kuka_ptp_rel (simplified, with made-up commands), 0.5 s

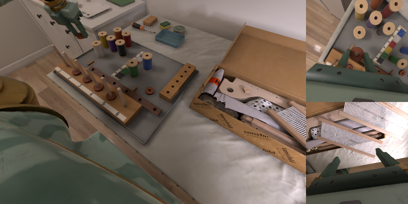R joints 152 -10 121 77 10 102 96, 537 -430 323, 0 0 -100, 0 -100 0, 110. L joints 82 98 -59 92 119 -98 46, 443 628 175, 24 10 -97, 35 -94 -1, 41. Torso joints 186. Base. Head 36 57. Camera 194 42 463, 44 32 -84, 59 -80 0

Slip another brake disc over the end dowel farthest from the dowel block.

R: PTP_REL {A1 -0.07, A2 0.00, A3 0.01, A4 -0.05, A5 0.03, A6 -0.01, A7 0.04}
L: PTP_REL {A1 7.20, A2 13.41, A3 -7.87, A4 -1.69, A5 11.22, A6 -0.99, A7 -30.36}
L: GRIP(31.1)
